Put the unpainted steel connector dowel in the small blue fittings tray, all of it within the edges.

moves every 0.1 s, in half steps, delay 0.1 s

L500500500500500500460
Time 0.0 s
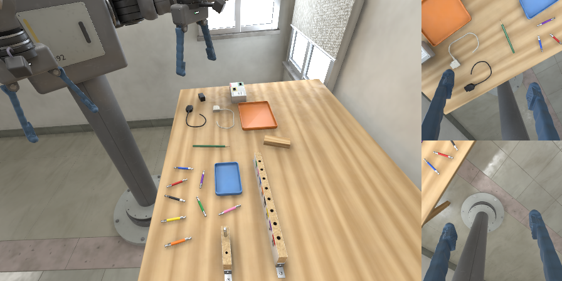C542 R405568345500600500433500426124e334521304 L482564406500600500433500425124e509520482

L502508482498498498460
L505518452495496493460
L506530419491496486500
L507538395487494483460
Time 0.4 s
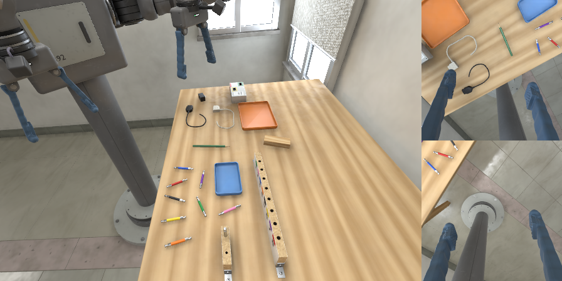C542 R405568345500600500433500426124e334521304 L483566402502600499435500424108e509520480

L508544381486494480460
L510546375486492480460
L509546371484492478460
L507544370484492478460
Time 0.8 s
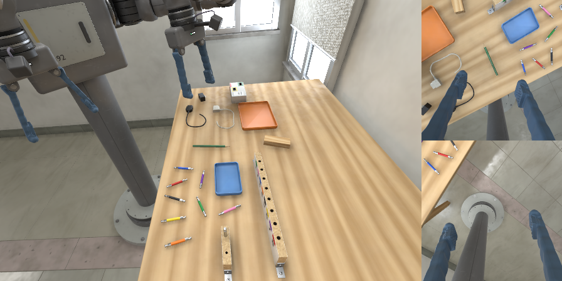C542 R405568345500600500433500426124e334521304 L484573382513599492438502422080e509522464

L507544370484492480467e481528395
L507544370484494480500e476526398
L507546370484494480500e471514401
L507546370484492478500e465496402
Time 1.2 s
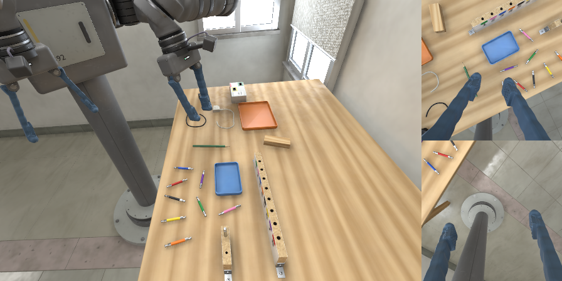C542 R405568345500600500433500426124e334521304 L485581358526595485442503419038e505526442

L508546373484492478500e460490403
L510546373484492478500e455484402
L510544373483494478500e448484402
L513546372483494478500e440486402
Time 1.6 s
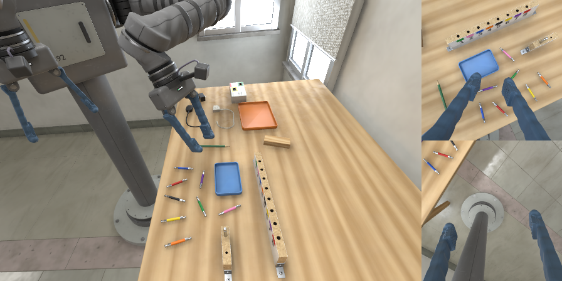C542 R405568345500600500433500426124e334521304 L487588339537591480446504416038e500525429

L512548374483492478500e430488400
L516550374483492478500e422498400
L518552377481492475500e413506403
L521554382481492475500e407518405
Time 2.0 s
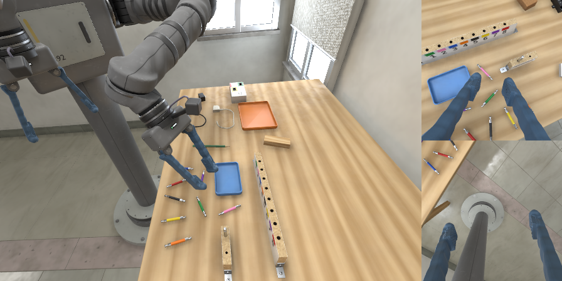C542 R405568345500600500433500426124e334521304 L489598315551582474451503413038e484523408

L522550392481492475500e408536418
L521546408483494478500
L517534436486496482500
L510520465
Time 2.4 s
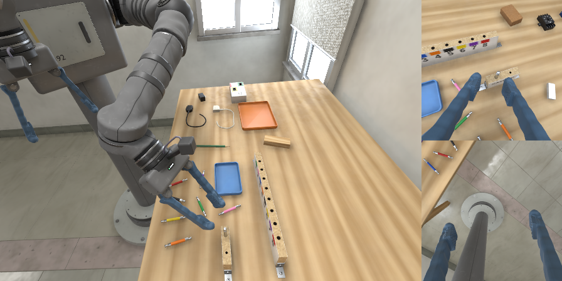C542 R405568345500600500433500426124e334521304 L492606299562573470455501411038e470530395

hold
L503502497498500498500
hold
hold
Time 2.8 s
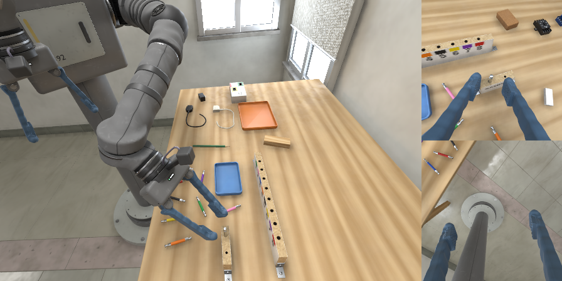C542 R405568345500600500433500426124e334521304 L493607297563571469456500410038e468532394

hold
L507508497
L516518493
L520524492
L520524492
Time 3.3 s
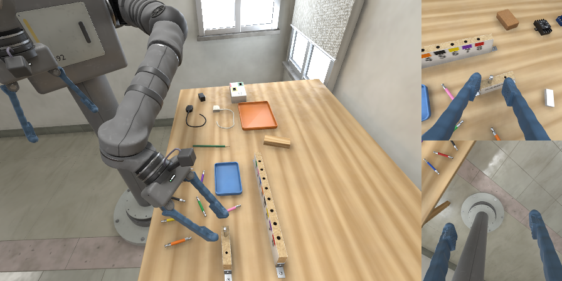C542 R405568345500600500433500426124e334521304 L495609297563571469456500410038e467534394

L516520493
L513516495500500500462
L509512496
L505508497
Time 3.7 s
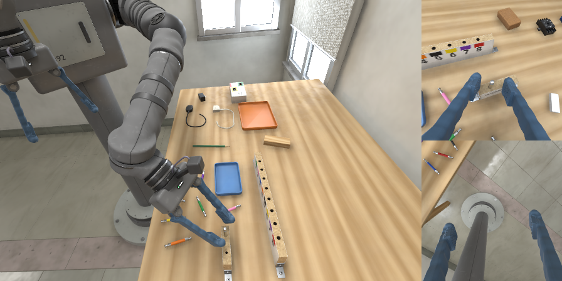C542 R405568345500600500433500426124e334521304 L497612296563571469456500410038e466537394

hold
hold
hold
hold
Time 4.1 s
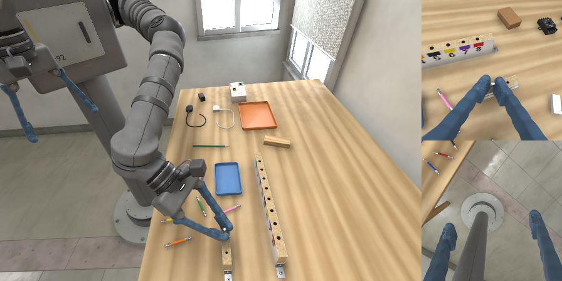C542 R405568345500600500433500426124e334521304 L498613295563571469456500410006e466537393

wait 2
L502484500
L502468500
L500446500500498502500
L500434502497496503500
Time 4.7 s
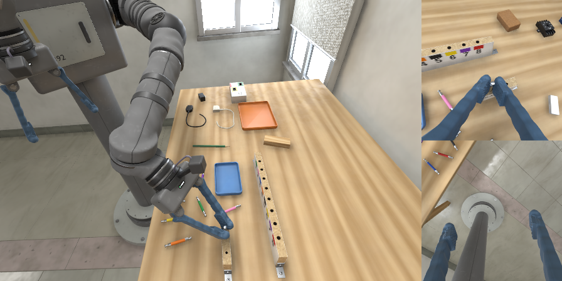C542 R405568345500600500433500426124e334521304 L498609296563571469456500410005e467534394

L500438508493486511500
L500454518491476521500
L502470529488468528500
L503480540485466531500
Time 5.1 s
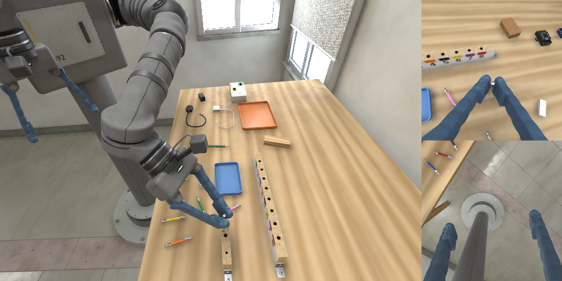C542 R405568345500600500433500426124e334521304 L498600298560575472467492406005e470528396

L504488546485464531500
L505494550485464531500
L503498552487464532500
L503500552485466531500
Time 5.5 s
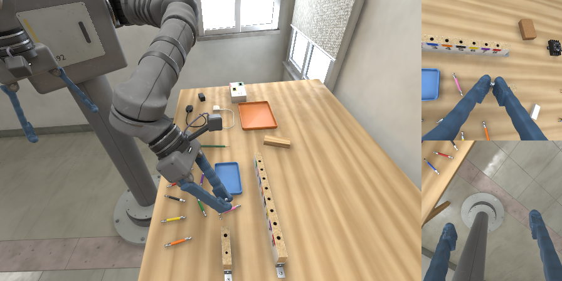C542 R405568345500600500433500426124e334521304 L498598306551583476489479403005e478526402

L504504554485464531500
L504506554485464531500
L504510554487464532500
L504510554487466532500e548522558
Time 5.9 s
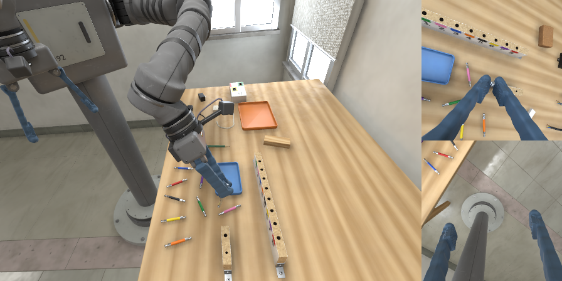C542 R405568345500600500433500426124e334521304 L499599314541588478511471405005e485526408

L504512554487466532500
L504514554485464531500
L504516554485464529500
L504518554485464529500
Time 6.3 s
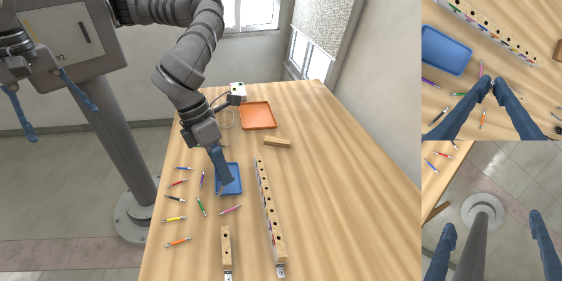C542 R405568345500600500433500426124e334521304 L500601324528593477539467414005e495531421

L503518552485466531500
L503520552485466531500
L503522550485466531500
L505524550485464531500
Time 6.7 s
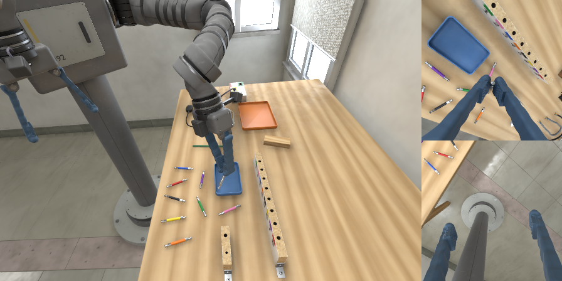C542 R405568345500600500433500426124e334521304 L500605333516595473561469427005e501536433

L504526548485464531500
L504530546485464531500
L502532544485466531500
L503534542485466531500
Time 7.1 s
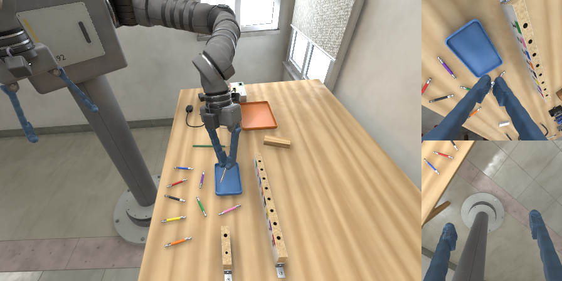C542 R405568345500600500433500426124e334521304 L501609340506594468578475442005e504542443

L504538538485466531500
L503540533485464531500
L502544527485464531500
L501544523485466529500
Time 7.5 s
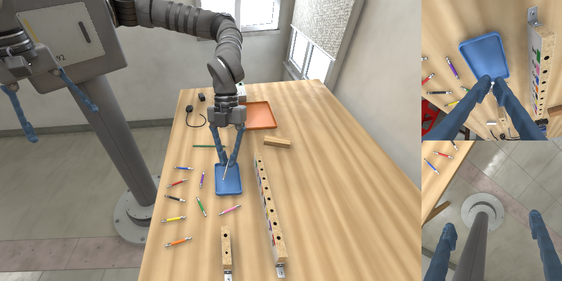C542 R405568345500600500433500426124e334521304 L501615346497591460591486461005e505550455

L501542515486470526500
L500536508489476522500
L499524504493484515500
hold
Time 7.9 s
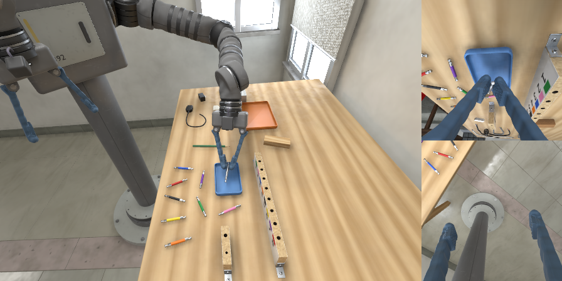C542 R405568345500600500433500426124e334521304 L501622349491587452598498478005e504557463

hold
hold
L500512498
L500524498
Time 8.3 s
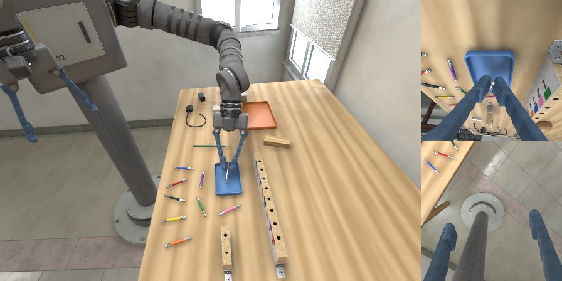C542 R405568345500600500433500426124e334521304 L502623349490587451598500480005e504559464

L500532498
L500528500
L500518500
hold
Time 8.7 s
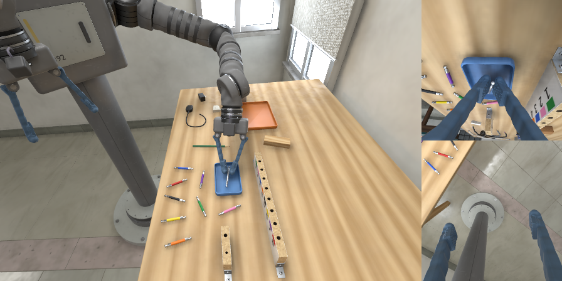C542 R405568345500600500433500426124e334521304 L502628349490587451598500480005e503561463

L500504500
hold
hold
L500500500
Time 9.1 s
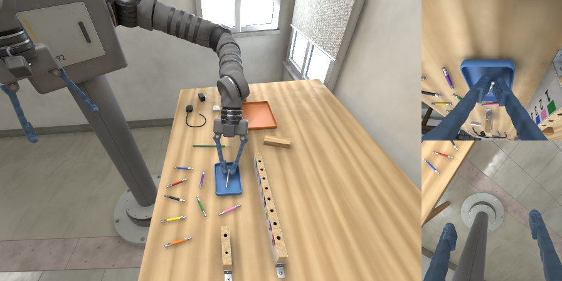C542 R405568345500600500433500426124e334521304 L502628349490587451598500480005e503561463

L500500500500500500516
hold
hold
hold
hold
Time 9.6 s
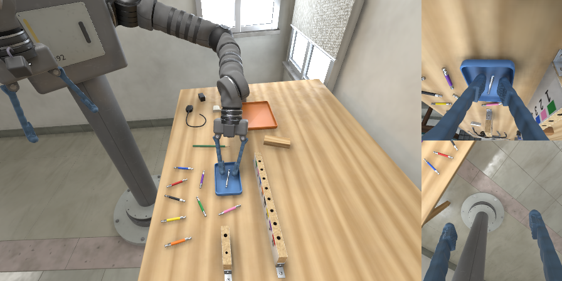C542 R405568345500600500433500426124e334521304 L502628349490587451598500480022e503561463

hold
L500486500
L500462502
L503432507
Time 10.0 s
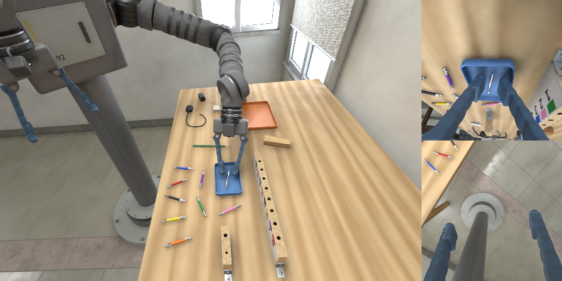C542 R405568345500600500433500426124e334521304 L502626349490587451598500480022e503560464

L503406515
L505396524500500500534
L506394530
L504416526
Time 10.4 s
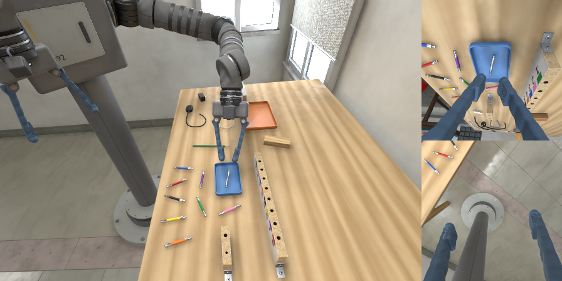C542 R405568345500600500433500426124e334521304 L502612351491586451598499480022e505555466

L502450517
hold
hold
hold
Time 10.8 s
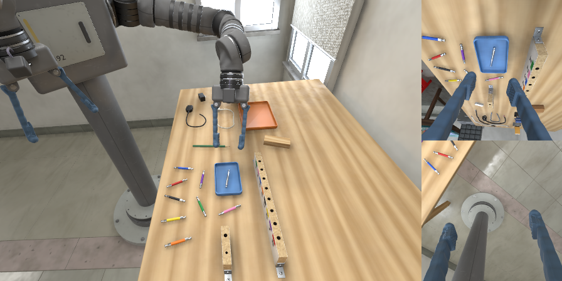C542 R405568345500600500433500426124e334521304 L503603354490586451598500480056e507549470

hold
hold
hold
hold
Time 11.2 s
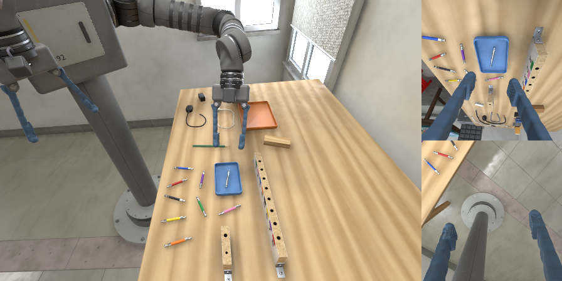C542 R405568345500600500433500426124e334521304 L503603354490586451598500480056e507549470

hold
hold
hold
hold
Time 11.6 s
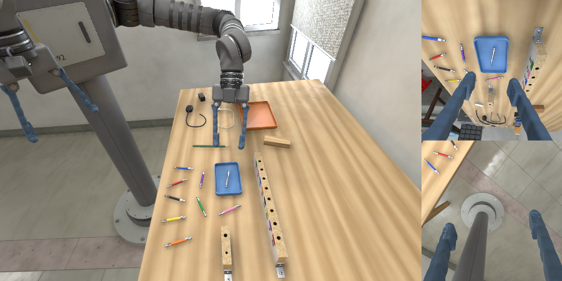C542 R405568345500600500433500426124e334521304 L503603354490586451598500480056e507549470

done
